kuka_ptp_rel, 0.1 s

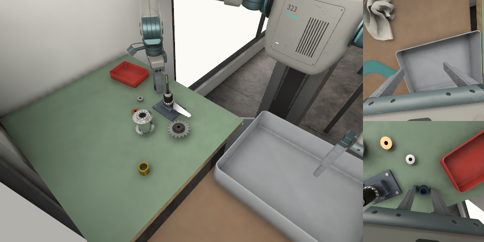R joints 94 62 -102 117 -92 82 -100, 522 -349 863, 1 0 -100, -42 -91 0, 47. L joints 106 61 -92 110 -78 98 -130, 542 364 1022, 0 0 -100, 0 -100 0, 128. Torso joints 646. Base. Camera 927 256 1459, -44 -49 -75, -74 67 -1

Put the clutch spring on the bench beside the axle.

R: PTP_REL {A1 0.30, A2 0.01, A3 0.15, A4 -0.01, A5 0.41, A6 0.39, A7 -0.09}
